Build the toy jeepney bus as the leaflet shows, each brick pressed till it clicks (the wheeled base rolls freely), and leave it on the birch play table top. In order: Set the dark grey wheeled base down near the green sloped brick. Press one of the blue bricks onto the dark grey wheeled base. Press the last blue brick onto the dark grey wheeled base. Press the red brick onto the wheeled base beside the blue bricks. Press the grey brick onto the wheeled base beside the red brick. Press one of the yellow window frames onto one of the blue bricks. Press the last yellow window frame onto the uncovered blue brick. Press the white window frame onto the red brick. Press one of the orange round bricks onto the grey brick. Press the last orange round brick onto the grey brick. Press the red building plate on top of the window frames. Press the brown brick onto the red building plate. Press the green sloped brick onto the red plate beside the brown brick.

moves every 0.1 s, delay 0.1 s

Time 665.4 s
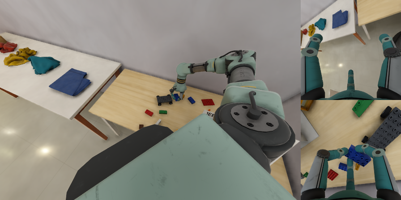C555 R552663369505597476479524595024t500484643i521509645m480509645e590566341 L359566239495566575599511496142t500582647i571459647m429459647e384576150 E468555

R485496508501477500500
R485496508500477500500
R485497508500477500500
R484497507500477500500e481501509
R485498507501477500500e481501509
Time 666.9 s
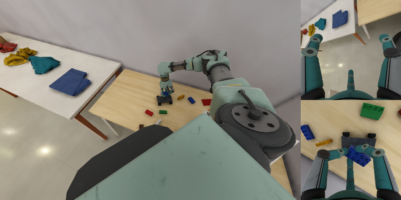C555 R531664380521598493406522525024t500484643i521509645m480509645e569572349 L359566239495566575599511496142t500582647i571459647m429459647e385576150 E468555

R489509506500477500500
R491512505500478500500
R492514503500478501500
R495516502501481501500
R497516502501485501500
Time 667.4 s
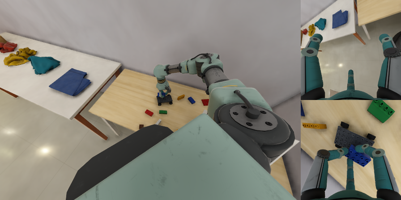C555 R527669383522598499403522495024t500484643i521509645m480509645e565576349 L359566239495566575599511496142t500582647i571459647m429459647e385576150 E468555

R499511500
R500505500t500514493i466489478m533488478
R501501499500499500500
hold
hold
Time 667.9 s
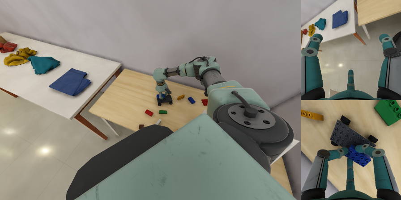C555 R526673383521598502403521485024t500484643i521509645m480509645e564578349 L359566239495566575599511496142t500582647i571459647m429459647e385576150 E468555

R503501500500500501500
R504502500501500502500
R504504500
R502504500
R500503500
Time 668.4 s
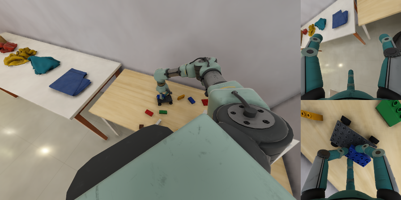C555 R527675383520598503403520485024t500484643i521509645m480509645e565579348 L359566239495566575599511496142t500582647i571459647m429459647e385576150 E468555

R500502499
R500502499t500513493m534489478
hold
hold
R501500499
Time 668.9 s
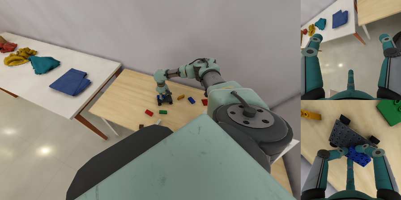C555 R527676383520598503403520485024t500484643i521509645m480509645e565580348 L359566239495566575599511496142t500582647i571459647m429459647e385576150 E468555

hold
hold
R501502499
R501505499
R501507499
R502509499i467490480
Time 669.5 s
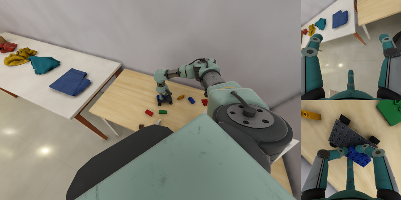C555 R527676384520598503403520485024t500484643i521509644m480509644e564580348 L359566239495566575599511496142t500582647i571459647m429459647e385576150 E468555

R502511499
R502512500499499500500t500513494i467490480
Rt500518490i470486482m529486482
hold
R503508499
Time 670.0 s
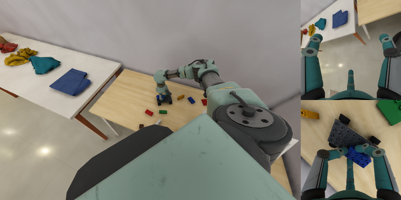C555 R527677385519598503403519485024t500483644i521507644m480507644e564581349 L359566239495566575599511496142t500582647i571459647m429459647e385576151 E468555

R504505499
R504502499
R504500499
R503500499
Re497498502
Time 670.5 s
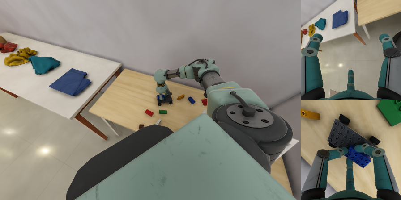C555 R527677384519598503403519484024t500483644i521507644m480507644e564581348 L359566239495566575599511496142t500582647i571459647m429459647e385576150 E468555

hold
hold
hold
hold
R501503499
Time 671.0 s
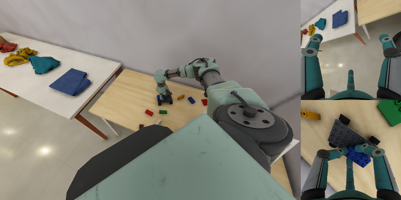C555 R527677384519598503403520484024t500483644i521507644m480507644e564579349 L359566239495566575599511496142t500582647i571459647m429459647e385576150 E468555

R501505499
R501507499
R502509499
R502511499
R502513499
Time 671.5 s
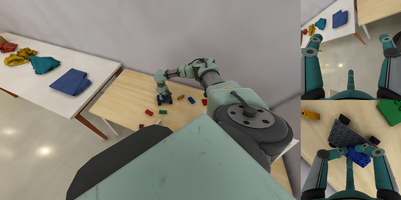C555 R527677385519598503403519484024t500483644i521507644m480507644e564580349 L359566239495566575599511496142t500582647i571459647m429459647e385576151 E468555

R502514499
R503516499
hold
hold
R504511499
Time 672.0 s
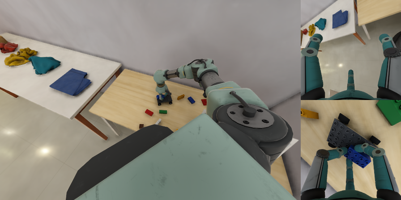C555 R527677385519598503403519485024t500482644i521506643m480506643e563581350 L359566240495566575599511496142t500582647i571459647m429459647e385575152 E468555

R504507499
R505503499
R505500499
hold
hold
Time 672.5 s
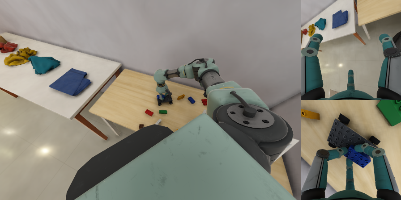C555 R527677384519598502403519484025t500482644i521507644m480507644e564580349 L359566239495566575599511496142t500582647i571459647m429459647e384575150 E468555

R502501499
hold
hold
hold
R502500499
